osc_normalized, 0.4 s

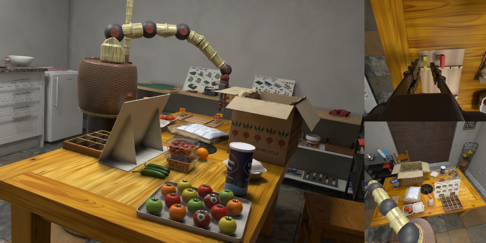R 589 576 896, 0 0 -100, 14 -99 0, 30. Base. Camera 1622 -1582 1302, -52 83 -22, 83 55 11

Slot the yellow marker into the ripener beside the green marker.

[0.003, -0.002, -0.067, 0.000, 0.000, 0.000, 0.55, 0.000, 0.000, 0.000]
